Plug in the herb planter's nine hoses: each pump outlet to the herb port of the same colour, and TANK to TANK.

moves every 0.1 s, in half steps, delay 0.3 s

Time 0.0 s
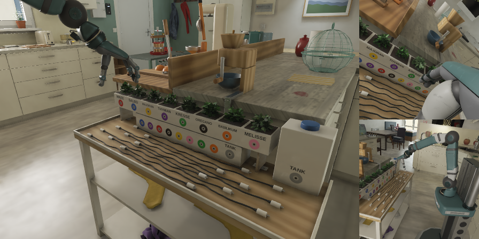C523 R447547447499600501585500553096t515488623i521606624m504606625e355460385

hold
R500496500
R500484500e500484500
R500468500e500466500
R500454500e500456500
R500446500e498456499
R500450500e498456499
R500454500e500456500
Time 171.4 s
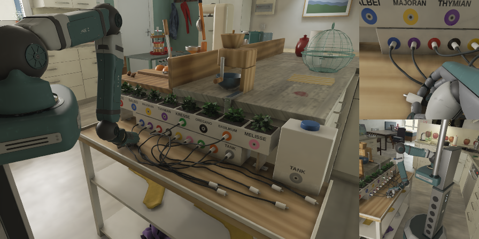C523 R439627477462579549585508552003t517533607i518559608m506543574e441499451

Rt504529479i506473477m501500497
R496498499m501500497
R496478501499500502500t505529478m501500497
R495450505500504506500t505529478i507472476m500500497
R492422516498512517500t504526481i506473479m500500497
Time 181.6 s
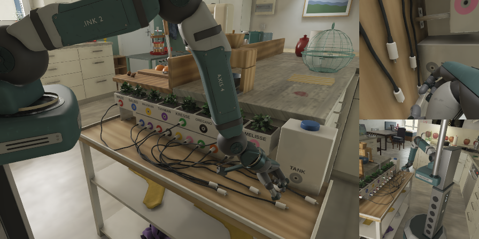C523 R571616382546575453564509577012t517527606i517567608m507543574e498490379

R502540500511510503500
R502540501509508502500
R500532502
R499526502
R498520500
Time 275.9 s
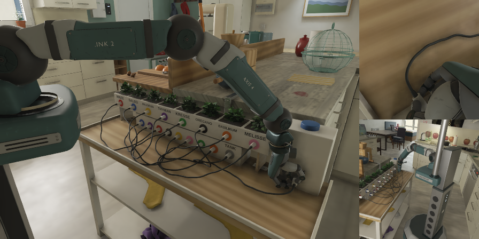C523 R590620399576563482445576533001t519534606i519557607m507544563e500509388

R504490509495484505500
R507488513494480501500
R512490514497480495500
R516490515498484490500
R517488516498488492500
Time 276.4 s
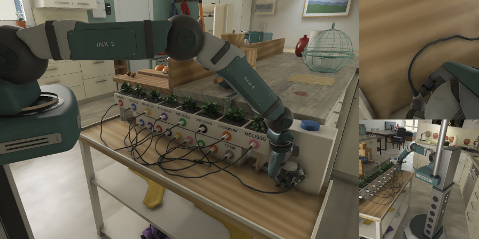C523 R590620400576564486441576527001t520535605i519558607m507544563e500510388

R518488516499492494500
R516488515500494494500
R518488514
hold
hold
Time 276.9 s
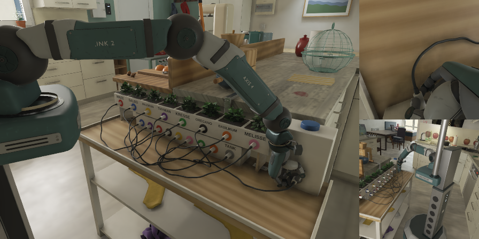C523 R591619402579560494442579519000t523537605i519559608m507544563e500509389

R507494504t500522486i506474480
R500498498t499510494i503486493
R500500498500500498500t500499500i500499500
R497498497t499498500i498502500
R479488491t499497501i495504499
R464472486500502500500t496490500i497510498m500499504
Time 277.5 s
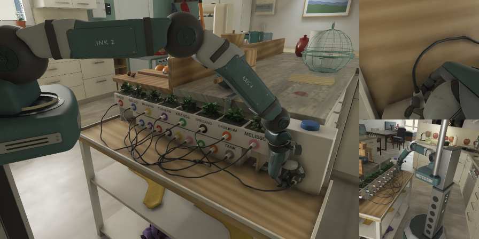C523 R591619402581559495443580518000t525537605i523559609m507544563e500508389

R460452481500504500500t495488501i498510498m500499507
R469440477t494492501i498506500m500499507
R483430473500504502500i499501500m500500506
R491424471500506502500m500500504
R495420470500506500500t499500500i500499500m500500503
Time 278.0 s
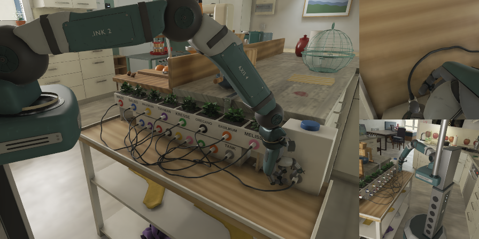C523 R585613400581558494444580519013t521527605i517569607m507543567e498497388

R495420470502510500500
R492424467506520499500
R487432466510532498500
R484448469514542497500
R483464473517550496500
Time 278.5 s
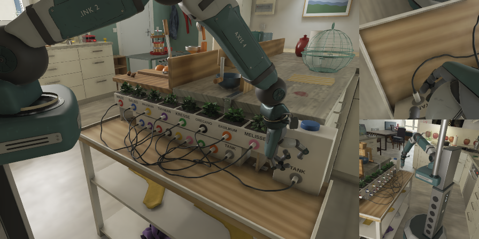C523 R582594392581558490445580523017t517524606i517570608m507543573e493479384

R482474476519554495500
R482476476521554495500
R482476476521552495500m500500501
R482474476521552495500
R483474473521552495500
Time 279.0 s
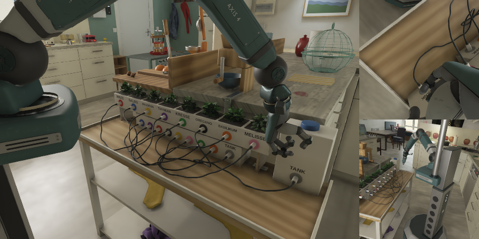C523 R577580383573559465465576555017t517524606i517569608m507543574e486466379

R483474473523552494500
R483474475523550494500
R484476477521546495500
R490486484514530499500
hold
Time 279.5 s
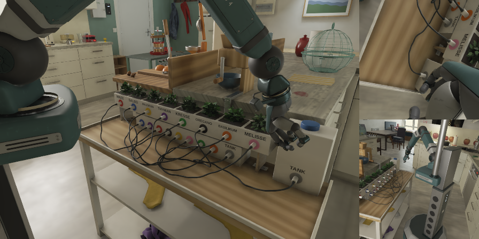C523 R572574377557564448497565576017t517525606i517569608m507543574e482461377

R502500500500502500500
hold
hold
hold
R500500500500500500500
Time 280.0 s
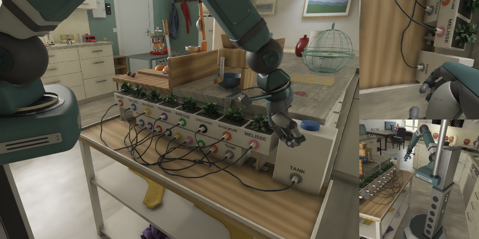C523 R569572373546568443517556581017t517525606i517569608m507543574e479458375

hold
hold
hold
hold
hold
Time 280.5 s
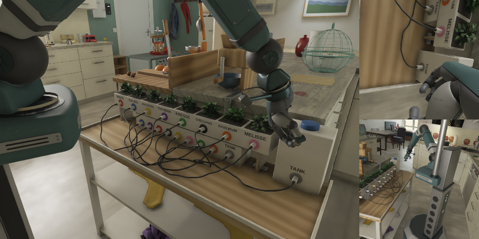C523 R570571373546568443517556581017t517525606i517569608m507543574e479458375

hold
hold
hold
hold
hold
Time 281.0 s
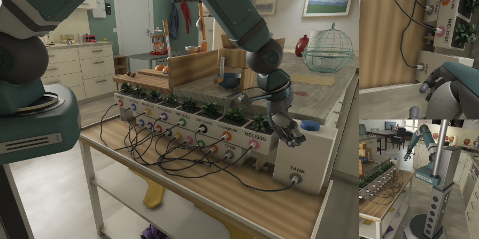C523 R570571373546568443517556581017t517525606i517569608m507543574e479458375

done
